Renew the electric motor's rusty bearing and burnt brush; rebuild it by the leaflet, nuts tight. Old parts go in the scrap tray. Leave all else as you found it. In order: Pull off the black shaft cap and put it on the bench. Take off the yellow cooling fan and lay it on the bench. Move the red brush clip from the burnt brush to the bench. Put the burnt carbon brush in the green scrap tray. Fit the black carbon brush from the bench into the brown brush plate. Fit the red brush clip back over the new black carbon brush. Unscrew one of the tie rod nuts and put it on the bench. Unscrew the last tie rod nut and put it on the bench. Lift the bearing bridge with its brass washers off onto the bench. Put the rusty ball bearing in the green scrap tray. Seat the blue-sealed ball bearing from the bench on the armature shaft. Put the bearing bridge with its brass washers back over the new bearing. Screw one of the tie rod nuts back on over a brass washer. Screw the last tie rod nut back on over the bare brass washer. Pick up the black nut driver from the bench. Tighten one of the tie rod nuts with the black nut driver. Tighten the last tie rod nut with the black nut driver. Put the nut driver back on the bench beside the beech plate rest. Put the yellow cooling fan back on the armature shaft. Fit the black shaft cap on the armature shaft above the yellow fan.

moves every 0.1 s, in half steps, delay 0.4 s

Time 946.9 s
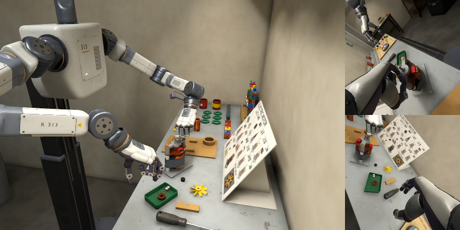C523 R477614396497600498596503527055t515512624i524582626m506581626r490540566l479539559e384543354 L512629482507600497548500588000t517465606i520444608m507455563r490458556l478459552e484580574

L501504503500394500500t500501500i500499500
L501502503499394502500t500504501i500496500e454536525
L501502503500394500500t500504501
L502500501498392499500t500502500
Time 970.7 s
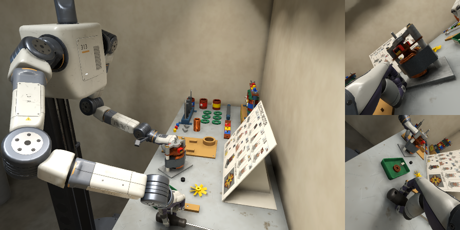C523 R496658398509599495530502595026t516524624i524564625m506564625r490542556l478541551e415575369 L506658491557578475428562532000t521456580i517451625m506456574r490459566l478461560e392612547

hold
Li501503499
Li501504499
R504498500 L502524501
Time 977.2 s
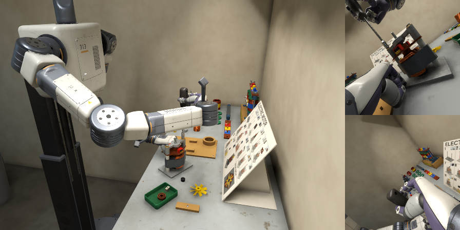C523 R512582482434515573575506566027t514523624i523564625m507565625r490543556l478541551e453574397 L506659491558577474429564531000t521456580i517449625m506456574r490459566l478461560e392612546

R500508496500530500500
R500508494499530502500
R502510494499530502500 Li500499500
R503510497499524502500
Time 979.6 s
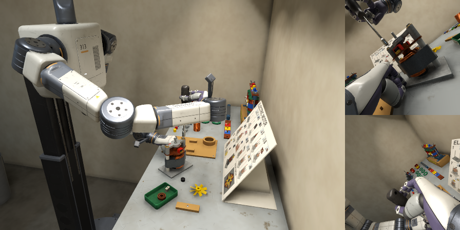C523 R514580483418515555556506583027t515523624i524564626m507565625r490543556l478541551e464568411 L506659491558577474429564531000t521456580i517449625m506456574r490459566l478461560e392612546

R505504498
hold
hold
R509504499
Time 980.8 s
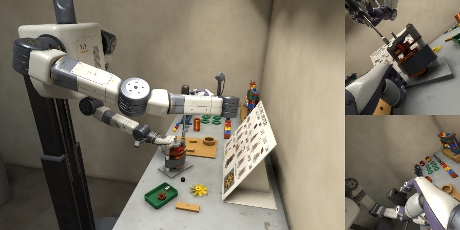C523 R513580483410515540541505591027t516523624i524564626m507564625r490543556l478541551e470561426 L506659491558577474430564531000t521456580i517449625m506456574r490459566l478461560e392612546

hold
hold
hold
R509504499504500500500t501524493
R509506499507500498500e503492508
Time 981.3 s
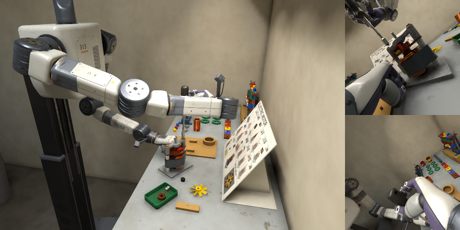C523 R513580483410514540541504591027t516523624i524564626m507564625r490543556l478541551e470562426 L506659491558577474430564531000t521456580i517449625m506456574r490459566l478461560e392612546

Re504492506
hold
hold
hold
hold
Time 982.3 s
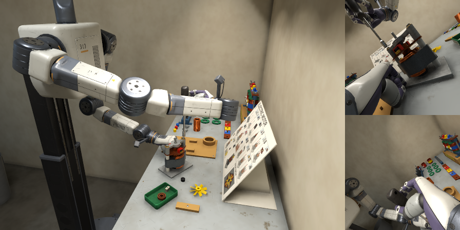C523 R513581483410514541541501591027t516523624i524564626m507564625r490543556l478541551e470561426 L506659491558577474430564531000t521456580i517449625m506456574r490459566l478461560e392612546

R510506495499522502500
R507504494500530500500
R503504497500532500500
R499504497500532500500
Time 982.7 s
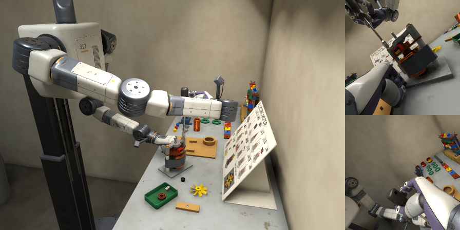C523 R513582484410514542543503590027t516523624i524564626m507564625r490543556l478541551e470562424 L506659491558577474430564531000t521456580i517449625m506456574r490459566l478461560e392612546

R498504495500530500500
R500504489500530500500e455520432 Li500501499
R503506486499530502500
R509506488499530502500
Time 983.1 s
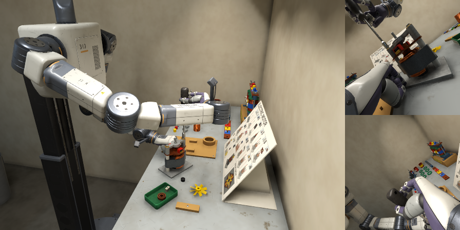C523 R513582484421515560561503579027t516523624i524564626m507564625r490543556l478541551e461570408 L506659491558577474430564531000t521456580i517449625m506456574r490459566l478461560e392612546

R513506494500530500500
R510506502498530499500
R503506503497530501500
R501506498499530502500
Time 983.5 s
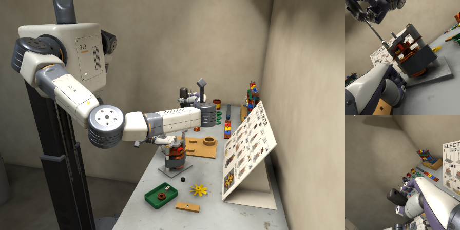C523 R512582482436515575576503565027t515523624i524564626m507564625r490543556l478541551e452574396 L506659491558577474430564531000t521456580i517449625m506456574r490459566l478461560e392612547

R500508494500530500500
R500508494500528500500
R501506496500526500500
R505504498500518500500
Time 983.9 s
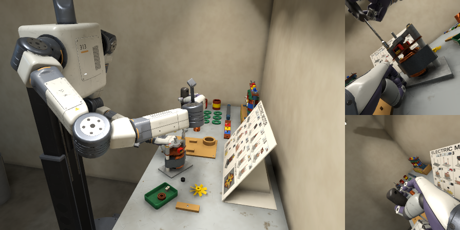C523 R513582483453516587588503547027t516523624i524564626m507564625r490543556l478541551e444576388 L506659491558577474430564531000t521456580i517449625m506456574r490459566l478461560e392612547

hold
hold
hold
Li500500499
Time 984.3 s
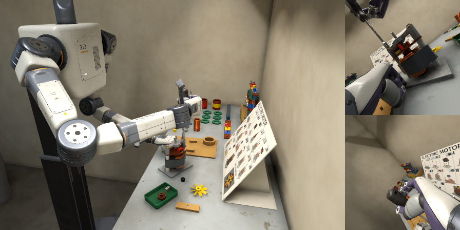C523 R512583483469517594595503531027t515523624i524564626m507564625r490543556l478541551e438577383 L506659491558577474430564531000t521456580i517449625m506456574r490459566l478461560e392612547

hold
R511504500
R513506499
hold
R510506497
hold
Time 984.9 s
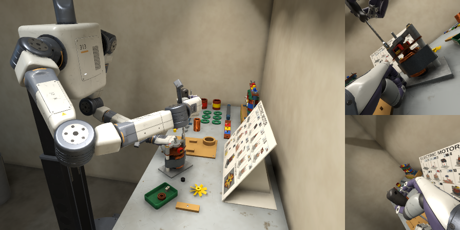C523 R513583483469516594595503531027t516523624i524564626m507564625r490543556l478541551e438577383 L506659491558577474430564531000t521456580i517449625m506456574r490459566l478461560e392612546

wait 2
R507506498500502500500t502534488i498485495m499484493
R503508497501506498500t503542482i497480493m498479490
R501508496501514498500t503543481i497480492m498479489
R501508498498526499500t503543481i497478492m499478489
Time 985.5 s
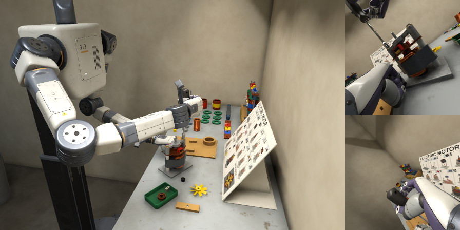C523 R513583483469516594595503531027t516523624i524564626m507564625r490543556l478541551e438577383 L506659491558577474430564531000t521456580i517449625m506456574r490459566l478461560e392612546

R501510498497534501500t504543481
R501508498498538499500
R501504498500538500500
R501502498500538500500
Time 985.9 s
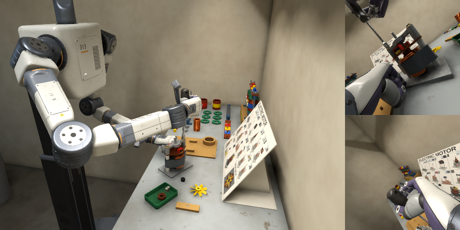C523 R513583483479517596598501522026t516524624i524564626m506564625r490543556l478541551e435577381 L506659491558577474430564531000t521456580i517449625m506456574r490459566l478461560e392612546

R501504496500538500500
R503506497498540499500
R500508500498538499500 Li500499500
R500510500498538499500
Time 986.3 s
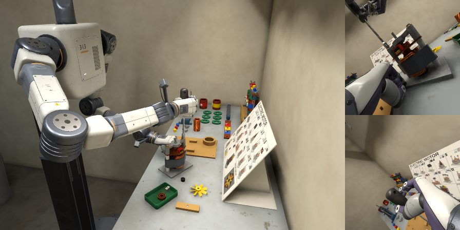C523 R512584483504517598600501496026t518523624i525563626m511563625r490543556l478541551e439559373 L506659491558577474430564531000t521456580i517449625m506456574r490459566l478461560e392612546

R503508499498538499500
R504508501498538499500
R504508501497534501500
R506508502499524502500
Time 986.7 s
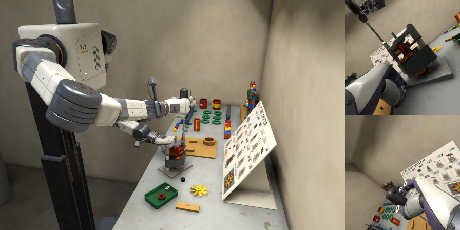C523 R512584483531518594595500469026t518523624i526563626m511563625r490543556l478541551e447548375 L506659491558577474430564531000t521456580i517449625m506456574r490459566l478461560e392612546

R506506500500516500500 Li500501500
R506506500500514500500
R506506500500512500500 Li500502499
R509504499500498500500t502544480i495480492m494478489
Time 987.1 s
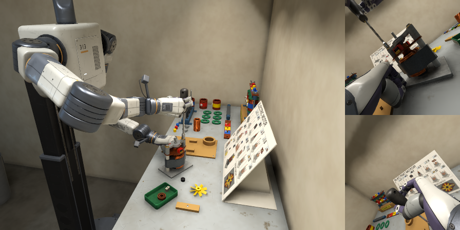C523 R512584482551519584586500448026t518523624i526563626m511563625r490543556l478541551e451552380 L506659491558577474430564531000t521456580i517449625m506456574r490459566l478461560e392612546

Li500502499
Li501504498
Li501505498
Li501507498
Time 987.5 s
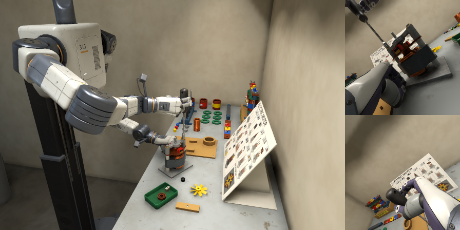C523 R512584483556519581582499443026t518523624i525563626m511563625r490543556l478541551e452554382 L506659491558577474430564531000t521456580i516447626m506456574r490459566l478461560e392612546

Li501508498
R507506498499506502500 Li501508498
R507506498499514502500 Li501509497
R506508502501520503500 L504532500
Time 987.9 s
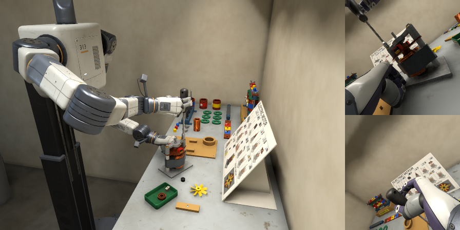C523 R512584482554519582583499445026t518523624i524563626m510563625r490543556l478541551e451553381 L506659491558577474430564531000t521456580i516446626m506456574r490459566l478461560e392612546

R506508502502520501500 Li502509497
R504506501500520500500 L504534501i502510497
R504506500499520502500e516518530
R506508500499514502500
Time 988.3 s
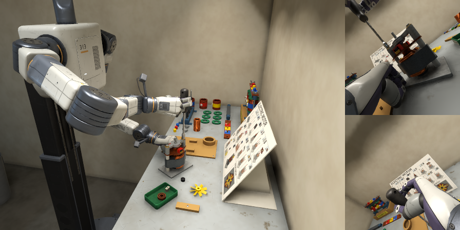C523 R512584482561519577579499438026t518523624i524563626m510563625r490543556l478541551e453556384 L506659491559577474430564531000t521456580i516447626m506456574r490459566l478461560e392612546

Li502512496
Ri497481493 Li502513495
Li502513495
Li502513495
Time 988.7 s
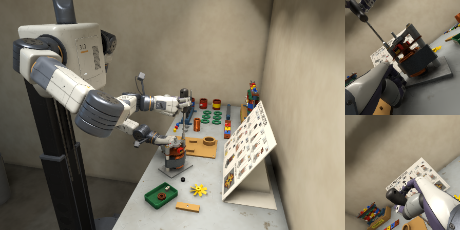C523 R512584482570519569571499429026t518523624i524563626m510563625r490543556l478541551e455559389 L506659491559577474430564531000t521456580i517448626m506456574r490459566l478461560e392612546

hold
Li501514495
R507506498499504502500
R504506500499510502500 Li502515494
R506506502500516500500 Li502513495
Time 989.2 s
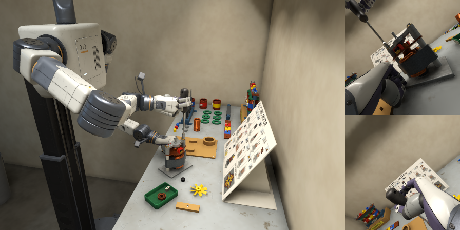C523 R512584482570519569570499429026t518523624i526563626m511563625r490543556l478541551e456559389 L506659491559577474430564531000t521456580i518449626m506456574r490459566l478461560e393612546

R505506504500520500500
R506506502500522500500e504538534 Li501513495
R504506500499522502500e499544532 L497534501
R504506500499520502500
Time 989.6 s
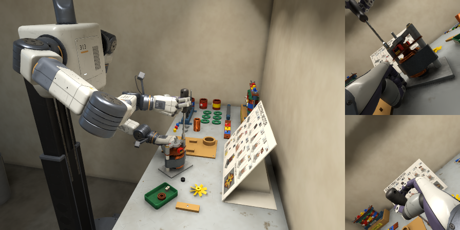C523 R512584482574519565566499425026t518523624i526563626m511563625r490543556l478541551e457561392 L507658491559577474430564531000t521456580i519451625m506456574r490459566l478461560e393613546

R504506501499520502500e497540535 L496534499
R504506501500520500500 Li498513494
R504506500500520500500i496482494m494477488e494540538 Li497514494
R504506500500522500500
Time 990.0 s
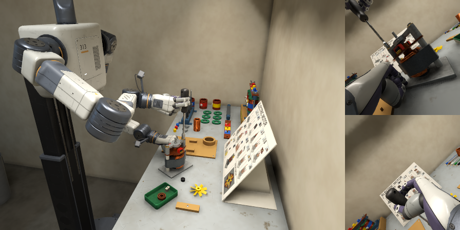C523 R512584482582519554555499416026t518523624i526563626m511563625r490543556l478541551e457568398 L507658492559577474430564531000t521456580i522451625m506456574r490459566l478461560e393613546

R504506500499522502500e493538540 Li495514494
R504506500499518502500 Li498514494
hold
R506506502500504500500
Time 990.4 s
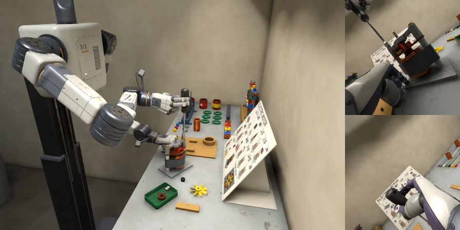C523 R512584482589519542543499410026t518523624i527564626m510564625r490543556l478541551e456576405 L507658491558577474430564530000t521456580i522452625m506456574r490459566l478461560e393612546

hold
R506506500
hold
hold
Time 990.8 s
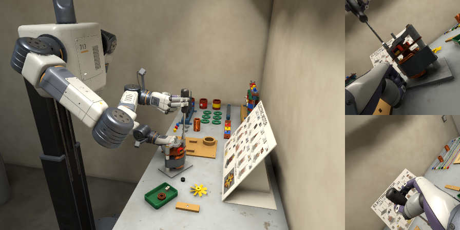C523 R512584482592519535535499406026t518523624i527564626m510564625r490543556l478541551e456579409 L506658490558577474430564531000t521456580i517452625m506456574r490459566l478461560e393612546

R503506497501488498500t501542482i495483494m495478489e481512478 Li503513494
R500504496501480496500t500537485i496486495m495480490e467518457
R498500493501484496500t499534488i496487496m495481492e469516465
R501494496501492498500t499532489i497488496m496483493 Li503513494
R506490502t500530490i498489496m498485494e493506495
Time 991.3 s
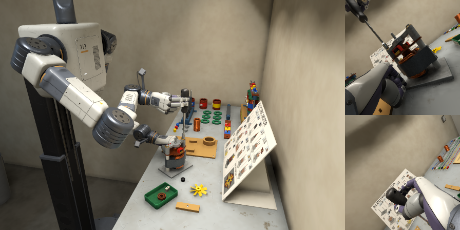C523 R512584482591518537538499407026t518523624i527564626m510564625r490543556l478541551e455580408 L507658490558577474430564531000t521456580i517452624m506456574r490459566l478461560e393612546

R507484503500496500500t501529491i498489497m499486495 Li503512494
R506490500500482500500t501528491m500487495 Li503513494
R508496495500466500500 Li502513495
R512502492500452500500t502527492i499489497 Li502512495
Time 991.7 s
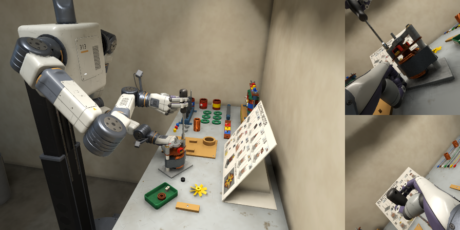C523 R511583481588516544545499410026t516523624i525564626m506564626r490543556l478541551e451582403 L507658490558577474430564531000t521456580i517452625m506456574r490459566l478461560e393612546

R514502490500442500500t502526492e469432401 Li503513494
R515502493500434500500e463420400 Li503515494
R515502495502432501500i498491497 Li502515493
R515502493501430503500 Li498514494
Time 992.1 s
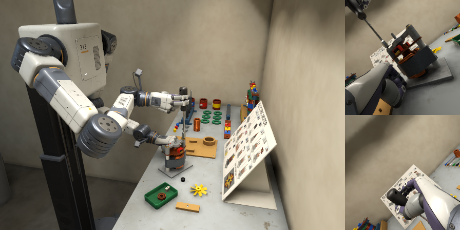C523 R511581482578516561562499421026t515523624i525564626m506565626r490543556l478541551e448577393 L506658490558577474430564531000t521456580i517451625m506456574r490459566l478461560e393612546

R515502493499430502500 Li503516493
R517500496500434500500
R517502500500436500500 L500534506
R516506502499440502500t503526492i498490497 Li504517493
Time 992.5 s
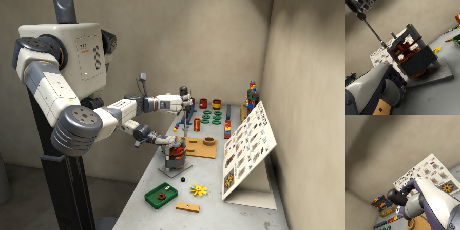C523 R511581482543515589590499457026t515523624i525564626m506565626r490543556l478541551e440563375 L506658490558577474430564531000t521456580i517451625m506456574r490459566l478461560e393612546

R518508498497444501500e485588539
R518506498499444502500e510574553
R517506500499438502500e540542562
R515502506502432501500t503525493e570510569
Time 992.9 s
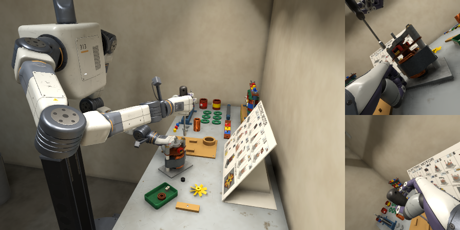C523 R512581482500515599600499501026t515523624i525564626m506565626r490543556l478541551e435567373 L506658490558577474430564531000t521456580i517451625m506456574r490459566l478461560e393612546

R514502508502430501500
R514500509500432500500
R514500509500436500500
R512502509500444500500
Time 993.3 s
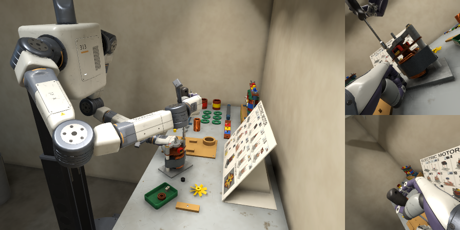C523 R513581482459515590591499542026t516523624i525564626m506564626r490543556l478541551e441576385 L507658490558577474430564531000t521456580i517452624m506456574r490459566l478461560e393612546

R511504506500452500500 Li503514494
R509504505498460499500
R507504505498466499500
R505502504499472502500
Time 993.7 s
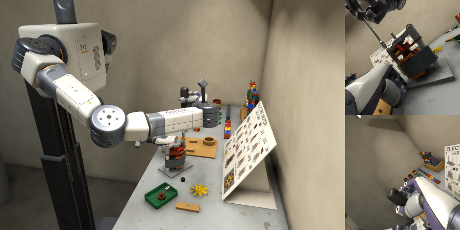C523 R513581482424515564564498577027t516523624i525564626m506564626r490543556l478541551e459571404 L507658490558577474430564531000t521456580i517453624m506456574r490459566l478461560e393612546

R506502502499484502500 Li503513494
hold
R505502498500498500500
R504502500 Li503514494
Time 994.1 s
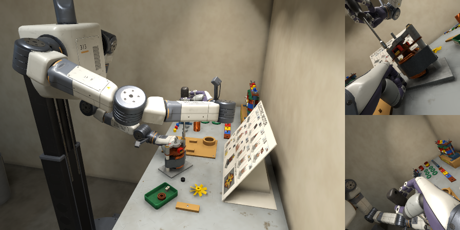C523 R513581482411515543543498590027t516523624i525564626m506564626r490543556l478541551e469563422 L507658490558577474430564531000t521456580i517452624m506456574r490459566l478461560e393612546

hold
Li503513494
R504504501498500499500 Li503512494
R502508501497500497500
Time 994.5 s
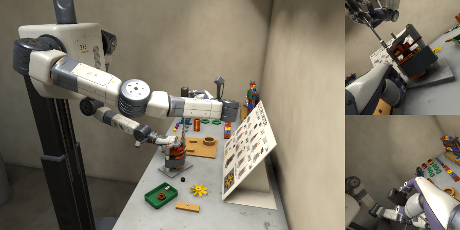C523 R513581482410515540540498591027t516523624i525564626m506564626r490543556l478541551e470562426 L507658490558577474430564531000t521456580i517453624m506456574r490459566l478461560e393612546

R502510501
R504510501 Li502511495
R506508500500504500500
R509506499500506500500 Li501510495
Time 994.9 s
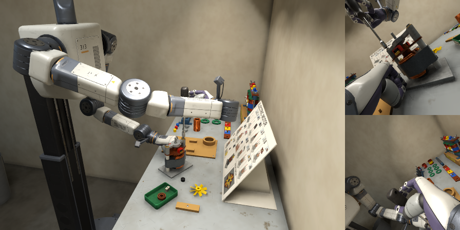C523 R513582482410516540540499591027t516523624i525564626m506564626r490543556l478541551e470562425 L507658490558577474430564531000t521456580i517453624m506456574r490459566l478461560e393612546

R507506498499508502500t500525493m499487494 Li497508496
R504508501499508502500
R500508500499510502500 Li501511495
R498508499500510500500
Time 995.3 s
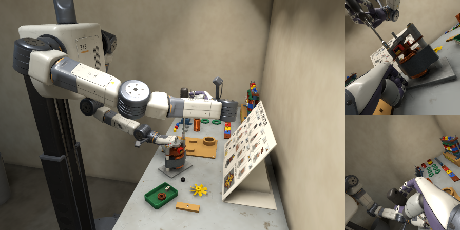C523 R513582483411517542542499591027t517523624i525565626m506564626r490543556l478541551e469563424 L507658491558577474430564531000t521456580i521452625m506456574r490459566l478461560e393612546

R500508494500510500500e484512458
R506508489499508502500
R512508490499510502500 Li502513495
R514510497499510502500 Li502514494
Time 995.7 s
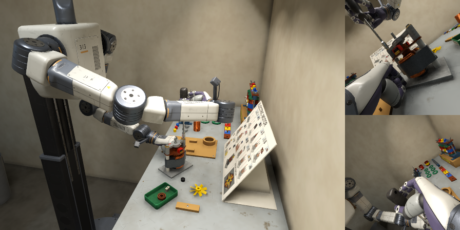C523 R512582483413517547548499588027t517523625i525565626m506564626r490543556l478541551e466566417 L506658490558577474430564531000t521456580i517449625m506456574r490459566l478461560e393612546

R512510502500510500500
R507510505497508501500 Li503515494
R504510501497508501500
R503512499499510502500 Li503516494
